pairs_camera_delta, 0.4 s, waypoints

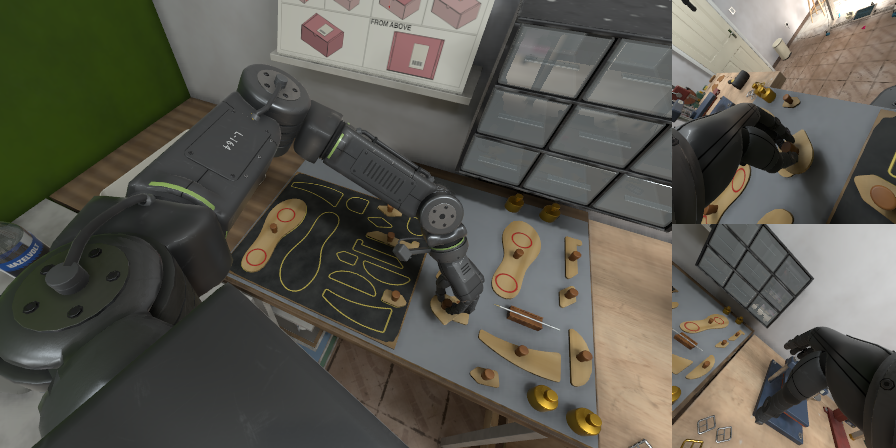R 483 220 236, 15 33 93, 40 -88 25, 81, tips 13 -10 103, 18 89 104, 3 90 105, -11 90 102, -24 88 86. L 211 149 576, -1 61 79, -63 -61 47, 10, tips 13 -27 105, 20 -50 106, 5 -50 105, -9 -36 47, -19 -35 43. Base. Head 40 52. Camera 614, 0 -61 -79

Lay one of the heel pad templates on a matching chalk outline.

R: position x=+0 y=+0 z=+0 rotation rx=-0.1 ry=+0.1 rz=+0.0 thumb thumb_x=+0 thumb_y=+0 thumb_z=+0 ring ring_x=+0 ring_y=+0 ring_z=+0 | L: position x=-3 y=-55 z=+41 rotation rx=-0.1 ry=-25.6 rz=-32.8 grip=-10 thumb thumb_x=+1 thumb_y=-10 thumb_z=-3 index index_x=-1 index_y=+6 index_z=-2 middle middle_x=+0 middle_y=+4 middle_z=-1 ring ring_x=+0 ring_y=+1 ring_z=+1 little little_x=+1 little_y=+0 little_z=+1 | base forward=+0 left=+0 turn_left=+0.0
